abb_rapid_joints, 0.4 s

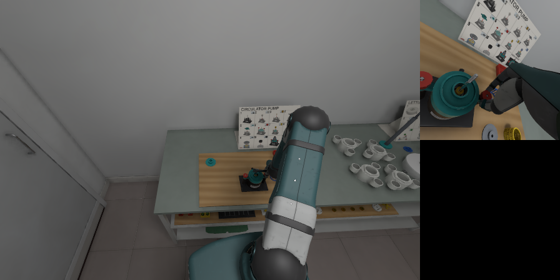R joints 32 57 114 -29 0, 498 -259 871, 0 0 -100, 85 -53 0, 11, tips 15 29 124, 16 65 125, 7 45 69. Torso joints 787. Camera 18 158 1739, 67 -12 -73, -18 -98 0
MoveAbsJ [32.2,57.1,114.5,-28.6,-0.1], vmax, fine, tool0;
g_MoveTo 10.8;
Set_thumb [14.8,29.3,124.1];
Set_index [15.6,65.0,125.4];
Set_middle [6.8,45.1,69.4];
Set_torso [787.4];

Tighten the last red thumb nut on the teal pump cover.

MoveAbsJ [32.2,57.0,114.5,-28.6,-0.1], vmax, fine, tool0;
g_MoveTo 14.6;
Set_thumb [2.7,28.0,124.2];
Set_index [26.5,66.5,125.4];
Set_middle [6.8,45.1,68.7];
